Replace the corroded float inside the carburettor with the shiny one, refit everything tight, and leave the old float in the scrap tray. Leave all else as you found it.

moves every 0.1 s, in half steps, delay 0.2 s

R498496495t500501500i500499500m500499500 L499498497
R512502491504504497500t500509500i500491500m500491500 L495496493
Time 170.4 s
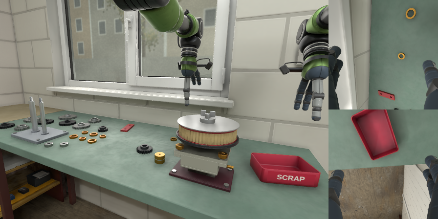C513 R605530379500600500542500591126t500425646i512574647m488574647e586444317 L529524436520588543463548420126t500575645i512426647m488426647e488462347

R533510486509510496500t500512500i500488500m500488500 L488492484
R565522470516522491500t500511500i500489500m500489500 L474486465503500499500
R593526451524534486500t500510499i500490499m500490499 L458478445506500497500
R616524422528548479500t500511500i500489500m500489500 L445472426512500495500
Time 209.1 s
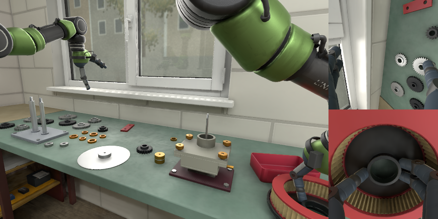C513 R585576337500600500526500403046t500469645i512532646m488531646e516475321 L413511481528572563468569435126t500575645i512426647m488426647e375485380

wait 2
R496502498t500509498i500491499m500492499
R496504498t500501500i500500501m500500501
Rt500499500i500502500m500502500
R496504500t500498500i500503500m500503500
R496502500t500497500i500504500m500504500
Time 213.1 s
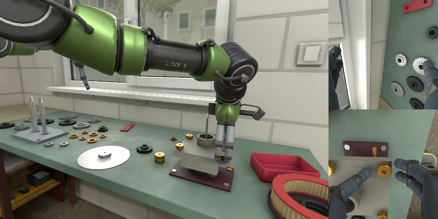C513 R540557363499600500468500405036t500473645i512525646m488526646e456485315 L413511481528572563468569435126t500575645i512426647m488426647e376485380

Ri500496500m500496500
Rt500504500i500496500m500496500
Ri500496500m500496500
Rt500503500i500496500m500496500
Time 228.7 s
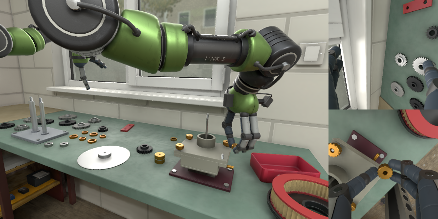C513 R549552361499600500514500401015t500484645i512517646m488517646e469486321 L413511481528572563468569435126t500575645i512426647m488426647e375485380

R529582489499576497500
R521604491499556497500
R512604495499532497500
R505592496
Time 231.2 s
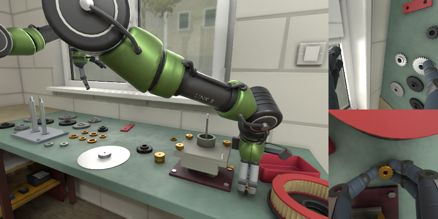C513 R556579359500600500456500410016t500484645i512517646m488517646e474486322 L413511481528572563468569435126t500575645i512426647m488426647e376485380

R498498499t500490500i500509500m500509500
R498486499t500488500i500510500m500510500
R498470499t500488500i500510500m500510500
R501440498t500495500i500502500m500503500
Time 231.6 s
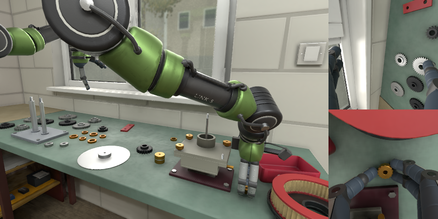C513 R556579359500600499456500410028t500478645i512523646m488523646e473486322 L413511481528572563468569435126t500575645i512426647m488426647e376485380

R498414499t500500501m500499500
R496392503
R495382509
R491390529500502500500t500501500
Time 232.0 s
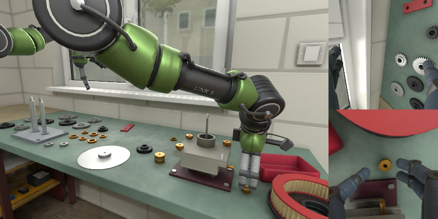C513 R556572359500600500456500410040t500470645i512528646m488528646e470486321 L413511481528572563468569435126t500575645i512426647m488426647e375485380

R487410552502504501500
R481440583501506503500
R478466602499508502500
R476484606500508500500
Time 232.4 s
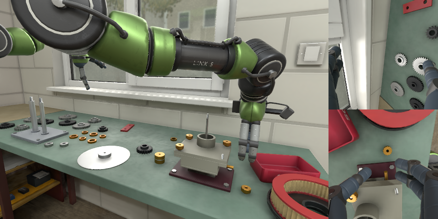C513 R555554363500600500456500410037t500472646i512527646m488527646e466486319 L413511481528572563468569435126t500575645i512426647m488426647e375485380

R478496593501508498500
R485506565503506499500
R490514538
R493512517
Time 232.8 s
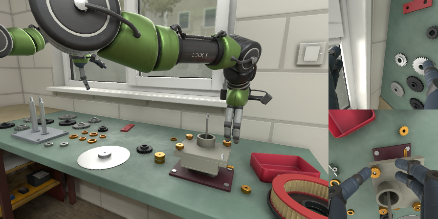C513 R552549380500600499452499412037t500472646i512527646m488526646e469486320 L413511481528572563468569435126t500575645i512426647m488426647e376485380

R497506505
hold
hold
hold
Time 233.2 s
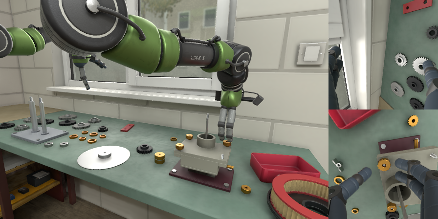C513 R550551385500600500450500413037t500472646i512527646m488526646e471486321 L413511481528572563468569435126t500575645i512426647m488426647e375485380

R499514497t500505500i500496500m500496500
R499528497
R499534497t500505500i500496500m500496500
R501528498t500505500i500496500m500496500
Rt500505500i500496500m500496500
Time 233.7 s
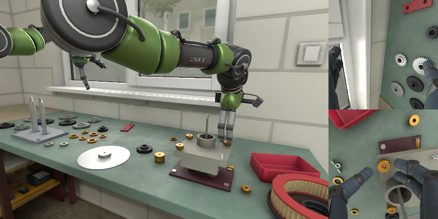C513 R550553384500600500450500413032t500475646i512524646m488524646e471486321 L413511481528572563468569435126t500575645i512426647m488426647e375485380

Rt500505500i500496500m500496500
Rt500505500i500496500m500496500
Rt500505500i500496500m500496500
R496500498t500500499i500496500m500496500
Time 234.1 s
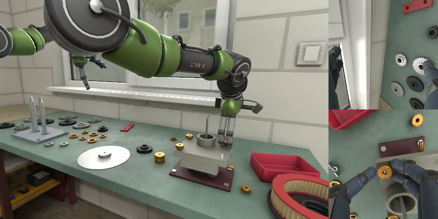C513 R551557384500600500450500413022t500481646i512520646m488520646e471486321 L413511481528572563468569435126t500575645i512426647m488426647e375485380

Rt500500499i500496500m500501500
Rt500508497i500496499m500496499
Rt500519493i500489496m500489496
Rt500527486i500483492m500481492
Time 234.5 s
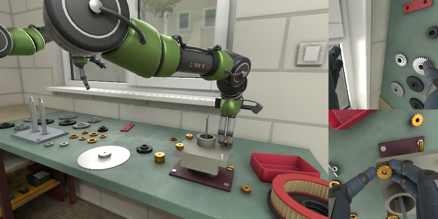C513 R550557384500600500450500413018t500482645i512517647m488517646e471486321 L413511481528572563468569435126t500575645i512426647m488426647e375485380

R498500499500494500500t500528485i500481491m500480491
R499498497500468500500t500528485i500480491m500479491
R500498496500438500500t500527486
R502498496500414500500
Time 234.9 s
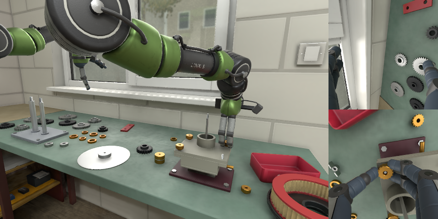C513 R551557385500600500452500412013t500486644i512515646m488516646e471486321 L413511481528572563468569435126t500575645i512426647m488426647e375485380

R501498498500402500500m500479491
R501498498502398501500
R501498498502402501500
R501498498502428501500
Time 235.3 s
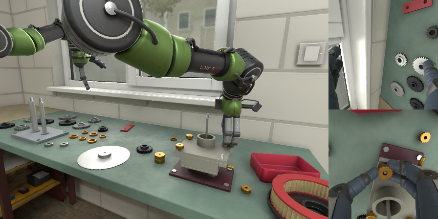C513 R550557385500600499504499400013t500486644i512515645m488516646e478486325 L413511481528572563468569435126t500575645i512426647m488426647e375485380

hold
hold
hold
R504498497
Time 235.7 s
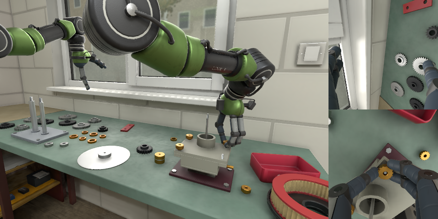C513 R550557385499600500533500406013t500486644i512515645m488516646e482485327 L413511481528572563468569435126t500575645i512426647m488426647e375485380

hold
R502498496t500514494i500490496m500489496
R500498496t500501500i500499500m500499500
R501498489t500499500i500501500m500501500
R505498478t500498500i500503500m500503500
R499498465t500498499i500504500m500504500
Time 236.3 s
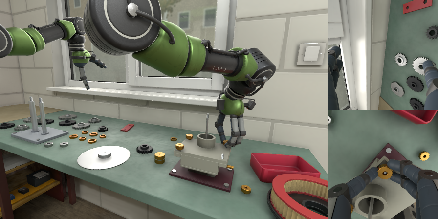C513 R550557385499600500534500406016t500483645i512516646m488517646e482485327 L413511481528572563468569435126t500575645i512426647m488426647e375485380

R486500456t500496499i500507500m500506500
R481500448t500498499i500506501
R492500443i500505501m500504501
R515500449
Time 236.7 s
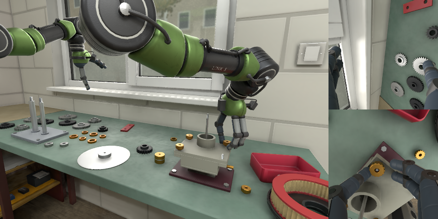C513 R549557381499600500534500406032t500471646i512520646m488521646e481486326 L413512482528572563468569435126t500575645i512426647m488426647e375485380

R538500464t500506498
R551500487t500506499m500501500
R554500514
R538500535
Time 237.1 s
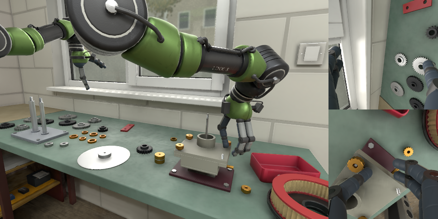C513 R552557373499600500535500406030t500476644i512524647m488524647e480486325 L413511481528572563468569435126t500575645i512426647m488426647e376485380

R513498546
R486498542t500497501
R461498529t500496501
R448498508t500494502
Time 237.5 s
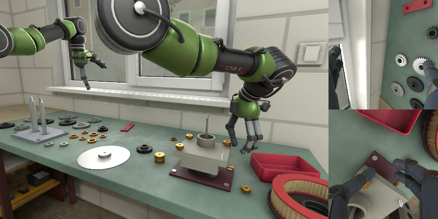C513 R557557378499600500534500406028t500479644i512524647m488524647e486485327 L414511481528572563468569435126t500575645i512426647m488426647e376485380

R441500483
R450502459t500499500
R477500446500498500500t500505499
R505500446t500508499
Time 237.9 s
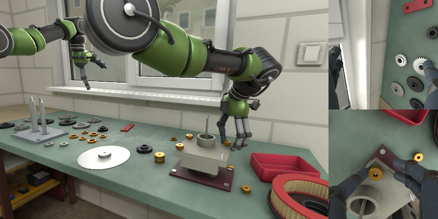C513 R550557380500600500534500406040t500467647i512524647m488524647e479486325 L413512482528572563468569435126t500575645i512426647m488426647e375485380

R535500462t500510498
R552500485t500510498
R557500513
R541500534t500503500
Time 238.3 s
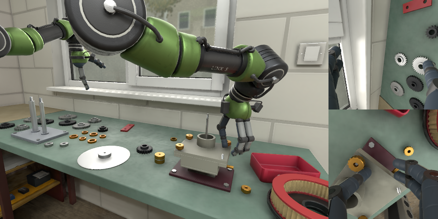C513 R551557373499600500535500406033t500474646i512524647m488524647e478486324 L412511481528572563468569435126t500575645i512426647m488426647e375485380

R513498546t500500501
R484496541t500498501
R459496528t500497501
R448498508t500494501
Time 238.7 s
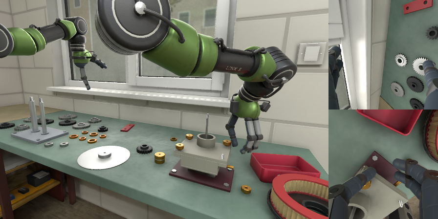C513 R557557378499600500535500406027t500480645i512524647m488524647e486485327 L414512482528572563468569435126t500575645i512426647m488426647e376485380

R443500482t500494501
R455502461
R479500447t500503499
R510498448t500506499
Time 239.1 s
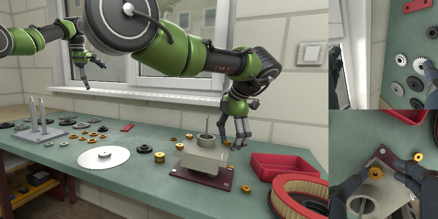C513 R550557380500600500534500406037t500470647i512524647m488524647e481485326 L413512482528572563468569435126t500575645i512426647m488426647e375485380

R537498461t500507498
R552498485t500507498
R555500512t500505499
R539500533
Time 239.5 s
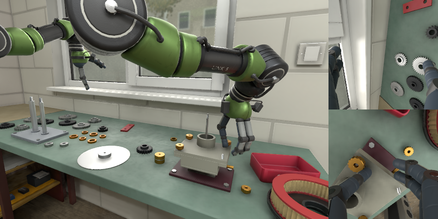C513 R552557373499600500535500406031t500476645i512524647m488524647e480486325 L413511481528572563468569435126t500575645i512426647m488426647e375485380

R514500544t500499501
R486498542t500497501
R461496529t500496501
R448496508t500495501
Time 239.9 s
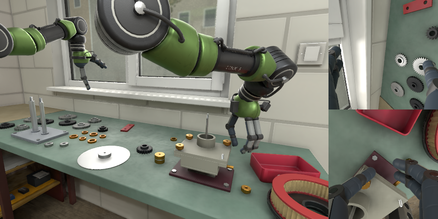C513 R557557378499600500535500406028t500479644i512524647m488524647e486485327 L414511481528572563468569435126t500575645i512426647m488426647e376485380

R441498483t500495501
R450500459t500499500
R475500445
R510498448t500507499
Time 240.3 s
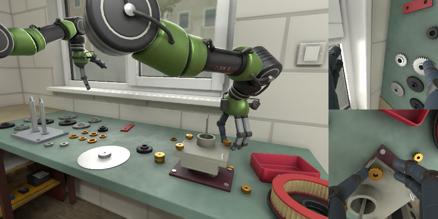C513 R551557381500600500534500406039t500468646i512524647m488524647e481485326 L413512482528572563468569435126t500575645i512426647m488426647e375485380

R536500463t500508499
R552500485t500507499
R555500512t500505499
R539498533
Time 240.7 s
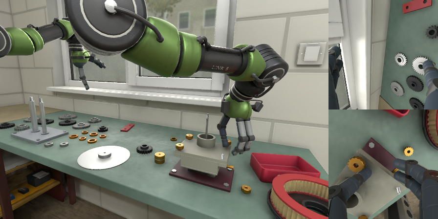C513 R552557373499600500535500406031t500476645i512524647m488524647e480486325 L413511481528572563468569435126t500575645i512426647m488426647e375485380

R513498546
R486498542t500497501
R461498529t500496501
R448498508t500494501
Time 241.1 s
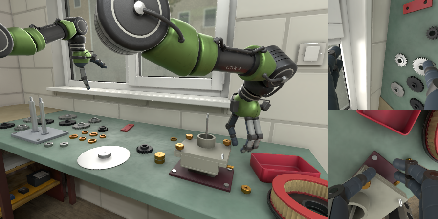C513 R557557379499600500535500406027t500480644i512524647m488524647e486485328 L414511481528572563468569435126t500575645i512426647m488426647e376485380

R441498483t500494501
R450500459
R478498444
R508498448t500507499
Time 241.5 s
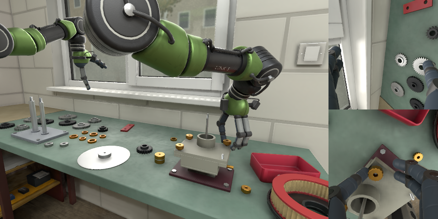C513 R551557381500600500534500406039t500468646i512524647m488524647e481486326 L413512482528572563468569435126t500575645i512426647m488426647e375485380

R536500463t500508499
R552500485t500508499
R555498512t500506499
R541498534
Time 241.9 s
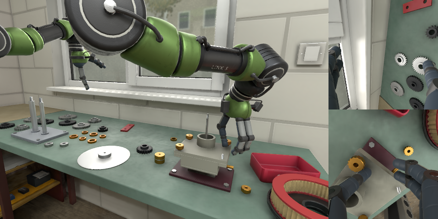C513 R552556373499600500535500406031t500476645i512524647m488524647e480486325 L413511481528572563468569435126t500575645i512426647m488426647e375485380

R516500545
R486498542t500497501
R461498529t500496501
R452496521t500494502
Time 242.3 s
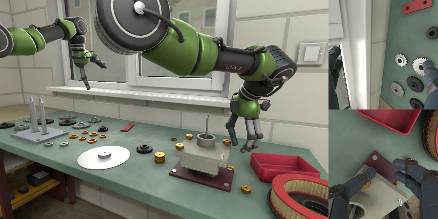C513 R557557378499600500535500406026t500480644i512524647m488524647e485485327 L414511481528572563468569435126t500575645i512426647m488426647e376485380

R455498523t500494501
R464498519
hold
Rt500501500
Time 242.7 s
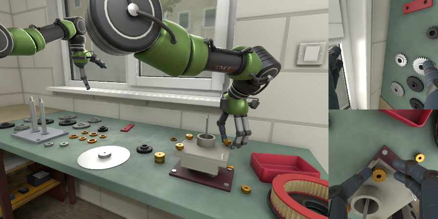C513 R551556384500600500534500406033t500473646i512524647m488524647e482485327 L413511481528572563468569435126t500575645i512426647m488426647e375485380

hold
hold
hold
R503500486
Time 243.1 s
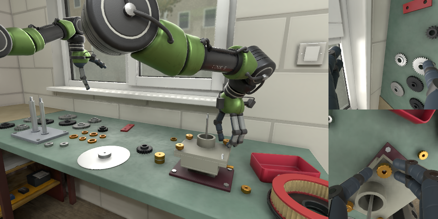C513 R550556384500600500535500406033t500474646i512524647m488524647e482485327 L413511481528572563468569435126t500575645i512426647m488426647e375485380

R504500472
R494500462
R483500456
R484500450t500503499
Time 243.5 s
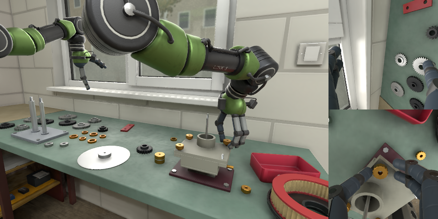C513 R551556382500600500535500406033t500474646i512524647m488524647e482485327 L413511481528572563468569435126t500575645i512426647m488426647e375485380

R499500447t500506499
R525498454t500508498
R547498473t500509498
R553500499
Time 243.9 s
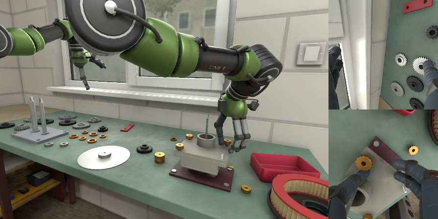C513 R549556375499600500535500406036t500470646i512524647m488524647e478486324 L413511481528572563468569435126t500575645i512426647m488426647e375485380

R548500524
R523500540
R499498547t500498501
R471496536t500497501
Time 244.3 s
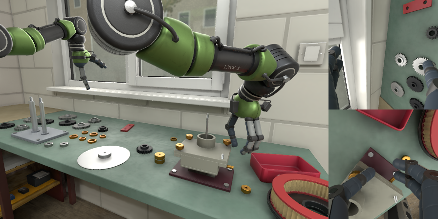C513 R557557376499600500535500406028t500479644i512524647m488524647e485485327 L414511481528572563468569435126t500575645i512426647m488426647e376485380

R454498525t500495501
R453498522t500494501
R456500521
R472498517
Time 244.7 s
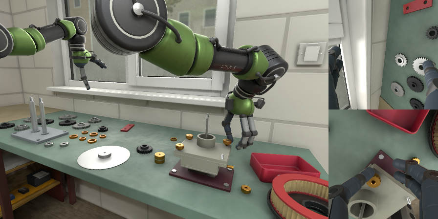C513 R553556382500600500534500406034t500473646i512524647m488524647e483485327 L414511481528572563468569435126t500575645i512426647m488426647e376485380

R488496509t500501500
Rt500502500
hold
hold
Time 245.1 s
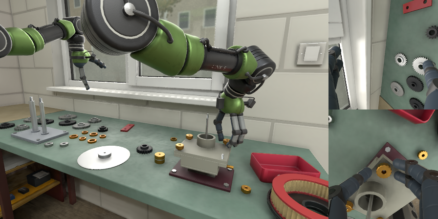C513 R550556384500600500535500406033t500474646i512524647m488524647e482485327 L413511481528572563468569435126t500575645i512426647m488426647e375485380

hold
R498500499501538498500t500505500i500495500m500494500
R498500499501572498500
R498500499501570498500t500505500i500495500
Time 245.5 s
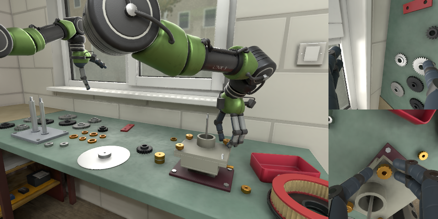C513 R550556385500600500534500406032t500475646i512524647m488524647e482485327 L413511481528572563468569435126t500575645i512426647m488426647e375485380

Rt500505500i500495500m500494500
Rt500505500i500495500m500494500
Rt500505500i500495500m500494500
Rt500501499i500499499m500499499
